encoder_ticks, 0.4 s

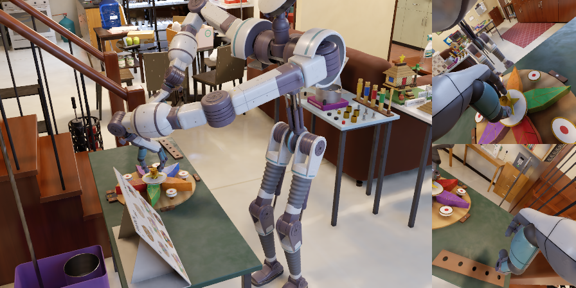R joints 46 110 -75 133 24 -36 88, 379 -542 964, 0 1 -100, 95 -32 0, 23, tips 24 28 133, 25 89 135, 8 55 93. L joints 84 -15 -93 42 97 -110 -145, 611 -226 902, 0 1 -100, 90 -44 0, 34, tips 22 -32 153, 29 -87 154, 6 -86 154. Torso joints 547. Camera 1435 1262 1819, -56 -70 -43, -77 64 -3
2571,3296,1199,3564,2318,1635,3052,23,24,28,133,25,89,135,8,55,93,3004,1880,989,2530,3155,799,394,34,22,-32,153,29,-87,154,6,-86,154,547

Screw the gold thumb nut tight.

2572,3298,1199,3565,2318,1635,3053,23,24,28,133,24,89,135,8,55,92,2963,2015,1089,2675,3239,1006,876,34,22,-31,153,29,-85,154,5,-85,155,547
